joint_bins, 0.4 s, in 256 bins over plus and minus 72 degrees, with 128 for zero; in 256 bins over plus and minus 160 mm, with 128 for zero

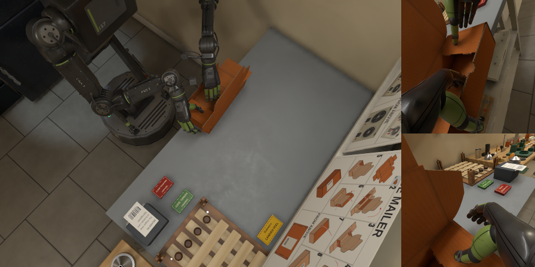R joints 33 7 -51 93 -18 -91 124, 563 -47 880, 57 31 -76, 44 -90 -3, 77, tips 14 1 124, 21 93 125, 4 94 125, -12 94 122, -27 92 108. L joints 51 43 -74 100 52 -50 15, 478 121 819, -2 3 -100, -73 68 3, 92, tips 15 5 124, 21 -103 125, 4 -101 125, -13 -103 122, -28 -102 103. Torso joints 449. Base. Camera 802 -403 1982, -17 27 -95, 80 60 3

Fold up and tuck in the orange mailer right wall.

121 147 129 134 136 175 135 209 129 126 128 128 128 128 128 128 128 128 128 128 128 129 128 128 128 128 128 128 128 128 235 128 128 128 128 128 128 128 127 128 128 128 128 128 128 128 128 128 128 128
